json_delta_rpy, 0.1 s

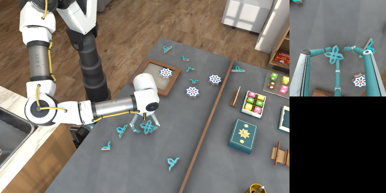R 454 -213 14, 0 0 -100, -100 6 0, 48, tips 0 -29 199, 26 16 200, -27 15 199. Base. Camera 726 -734 967, -29 56 -78, 89 47 0

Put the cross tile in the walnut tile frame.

{"arm": {"grip": 0.22, "thumb": {"thumb_x": 0.0, "thumb_y": 1.4, "thumb_z": 0.0}, "index": {"index_x": -1.3, "index_y": -0.7, "index_z": 0.0}, "middle": {"middle_x": 1.1, "middle_y": -0.5, "middle_z": 0.0}}}
